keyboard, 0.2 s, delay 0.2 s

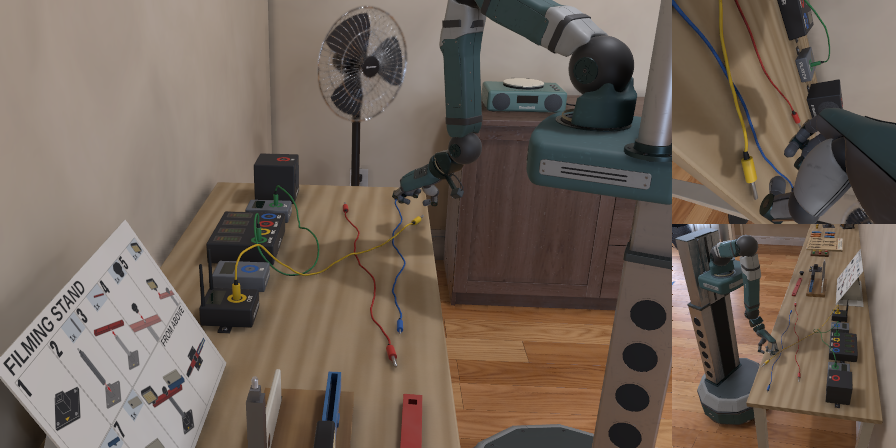R 209 646 1720, 12 85 52, -97 0 22, 17, tips 17 25 106, 17 69 107, 7 44 74. Base. Camera 698, 0 38 93, 100 -1 0

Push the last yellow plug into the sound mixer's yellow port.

> f6 w1 x1
